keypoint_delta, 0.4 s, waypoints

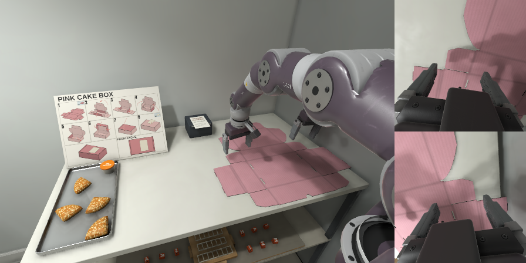R 474 489 744, -9 99 7, 98 8 20, 94. L 162 486 659, 6 99 14, 94 -10 32, 94. Base. Camera 1418, 0 53 85, 100 1 0

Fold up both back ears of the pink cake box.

R498546504500501499500499500 L502548503499501500499500501 B500500500
